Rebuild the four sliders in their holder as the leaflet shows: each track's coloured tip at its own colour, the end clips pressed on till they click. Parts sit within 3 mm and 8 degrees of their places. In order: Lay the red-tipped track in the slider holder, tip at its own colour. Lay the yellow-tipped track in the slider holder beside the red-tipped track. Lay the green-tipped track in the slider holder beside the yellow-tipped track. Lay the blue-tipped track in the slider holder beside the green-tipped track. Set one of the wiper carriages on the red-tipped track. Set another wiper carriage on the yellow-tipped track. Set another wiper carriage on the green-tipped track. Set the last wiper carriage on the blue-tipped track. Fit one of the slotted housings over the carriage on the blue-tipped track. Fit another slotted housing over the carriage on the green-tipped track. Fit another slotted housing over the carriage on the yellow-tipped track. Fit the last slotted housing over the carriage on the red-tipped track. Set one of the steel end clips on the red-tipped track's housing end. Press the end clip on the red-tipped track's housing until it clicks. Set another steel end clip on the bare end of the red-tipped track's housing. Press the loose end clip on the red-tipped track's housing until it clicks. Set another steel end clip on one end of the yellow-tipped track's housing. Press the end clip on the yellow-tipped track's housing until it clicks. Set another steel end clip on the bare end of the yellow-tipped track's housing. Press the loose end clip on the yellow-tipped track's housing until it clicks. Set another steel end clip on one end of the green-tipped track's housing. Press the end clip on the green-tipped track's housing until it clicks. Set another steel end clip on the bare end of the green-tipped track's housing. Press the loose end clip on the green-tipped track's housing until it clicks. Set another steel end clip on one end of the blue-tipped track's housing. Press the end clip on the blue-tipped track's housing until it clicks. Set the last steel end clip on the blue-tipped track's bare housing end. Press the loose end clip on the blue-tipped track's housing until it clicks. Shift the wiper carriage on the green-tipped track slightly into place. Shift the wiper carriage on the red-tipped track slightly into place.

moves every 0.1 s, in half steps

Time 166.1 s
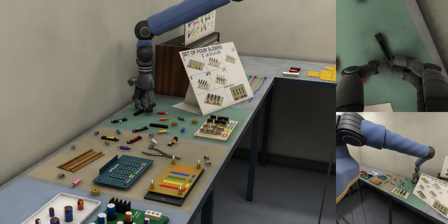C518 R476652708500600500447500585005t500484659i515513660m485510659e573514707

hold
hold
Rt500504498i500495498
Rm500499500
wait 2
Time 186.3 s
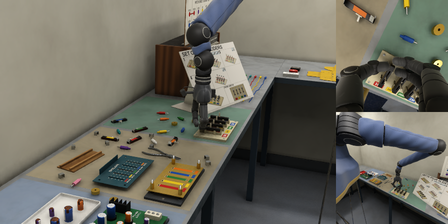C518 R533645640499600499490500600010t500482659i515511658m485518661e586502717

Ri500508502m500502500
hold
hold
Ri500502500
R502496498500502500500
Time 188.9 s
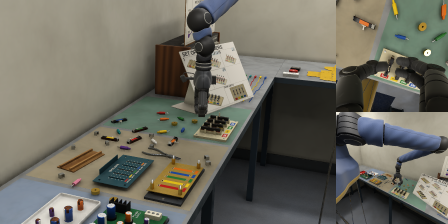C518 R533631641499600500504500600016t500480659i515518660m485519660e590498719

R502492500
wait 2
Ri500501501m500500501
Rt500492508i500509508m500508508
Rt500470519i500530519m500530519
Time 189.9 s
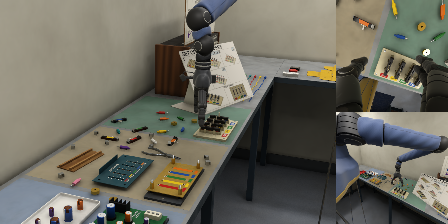C518 R533631641500600500504500600138t500418679i515579680m485579681e590498719

hold
Ri500506499
R502496498t500503499i500497499m500497499
R495494495500502500500t500511500i500489500m500488500
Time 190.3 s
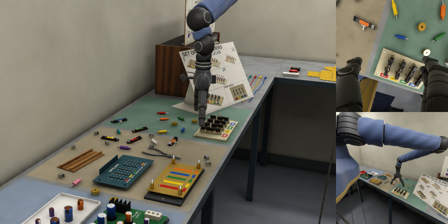C518 R533631641500600500504500600152t500410677i515589679m485589679e590498719

R487494492500504500500t500511499i500489499
R476494489500510500500t500510499i500489499m500490499
R468494488500516500500t500508500i500489500m500490500
R461494483500522500500t500507500i500488500m500489499e469502484
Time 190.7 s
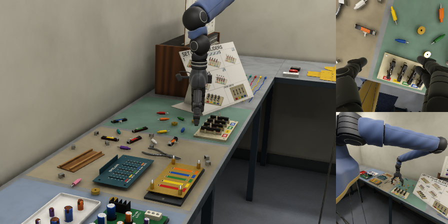C518 R528630639500600500511500599128t500424677i515573678m485574678e586499718

R455496482500528500500t500506500i500488500m500489500e465504481
R450498479500534500500t500506500i500488500m500489500e460510475
R448500479502538500500t500507500i500488500m500488500e460510477
R448498479502538502500t500508500i500488500m500488500
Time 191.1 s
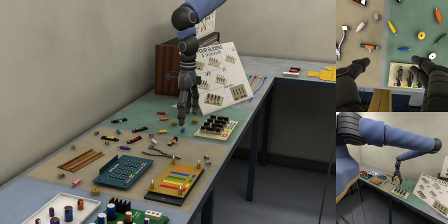C518 R518631635500600500534500594105t500432677i515558678m485560678e578500713

R451496481500538502500t500509500i500488500m500488500
R455498482500540500500t500509500i500488500m500488500
R455498482500540500500t500509500i500488500m500488500
R457498482500538500500t500509500i500488500m500488500
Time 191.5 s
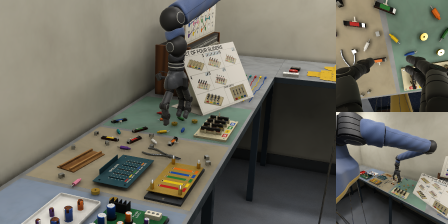C518 R507631632500600500560500580079t500443677i515544678m485545678e570502708

R457498484502538502500t500509500i500488500m500488500
R457498482502540502500t500511500i500488500m500488500
R459498482500540502500t500512500i500488500m500488500
R459498484500538500500t500512500i500488500m500488500
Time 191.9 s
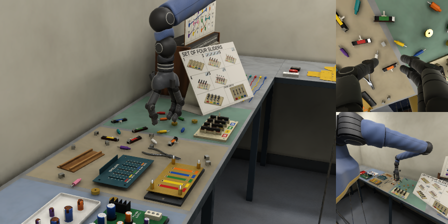C518 R497631628500600500580500560052t500455677i515529678m485531678e564505703

R459496484500538500500t500512500i500494500m500489500
R459496484500540502500t500512500i500495500m500495500e470506474
R461498483502540502500t500513500i500496500m500496500
R459498484502540500500t500512500
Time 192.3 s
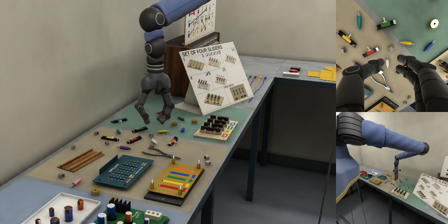C518 R488631625500600500594500534028t500471677i515521678m485522678e558506698

R459498484500540500500t500502499i500497499m500496499
R460498486500538502500t500503500i500499500m500499500
R459498484500538502500t500503499i500498499m500498499
R459498484500540500500t500506499i500497499m500497499
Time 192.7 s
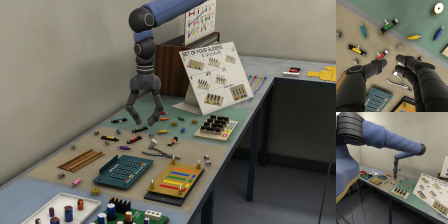C518 R479631622500600500600500506020t500477676i515519678m485519678e553508692

R459498482502540500500t500501500i500500501m500499500
R457496482502538502500t500502500i500499500m500499500
R455496480500538502500t500500501i500502501m500502501
R453498483500540502500
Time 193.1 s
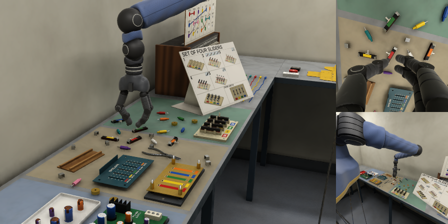C518 R470631619500600500597500477016t500480676i515518678m485518678e547511686

R453498481500540500500
R451500481502540500500
R448502479502538502500e465510453
R450508479500536502500
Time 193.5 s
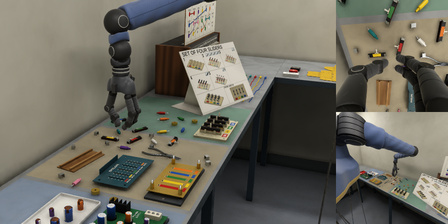C518 R459632615501600500586500450017t500479677i515519678m485519678e541513677

R453512483500532502500
R461520485500528502500
R470522488502522502500
R483522492502514502500
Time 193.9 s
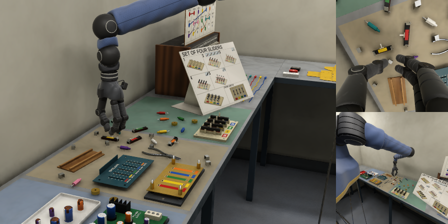C518 R449637612500600500574500433017t500479677i515519678m485519678e536517669

R491522493500506502500
R497518496
R500512498
R502502498500500500500
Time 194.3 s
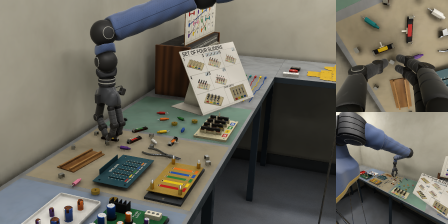C518 R448641612500600500572500431017t500479677i515519678m485519678e535519666

hold
R502496498
hold
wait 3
R504498499
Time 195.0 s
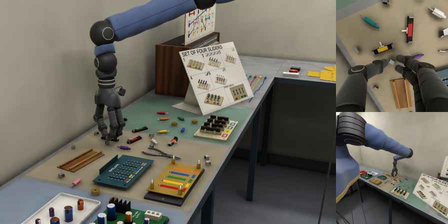C518 R448642611500600500572500431017t500479677i515519678m485519678e535520666

R504502499
R504506499
R504506499
R504506499
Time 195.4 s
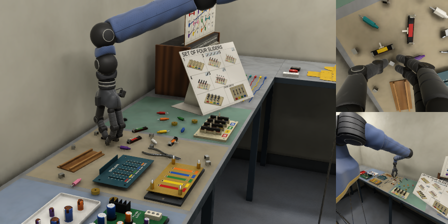C518 R448643612500600500572500431017t500479677i515519678m485519678e535520666

R502506500500498500500
R502508500
R504508497
R504508497
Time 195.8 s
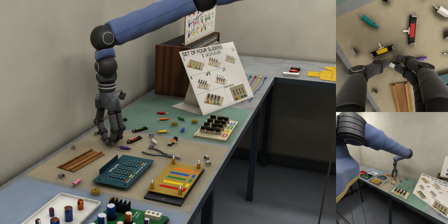C518 R448646612500600500573500431017t500479677i515519678m485519678e535521665

R504506497
R502504498
hold
Rt500499500
hold
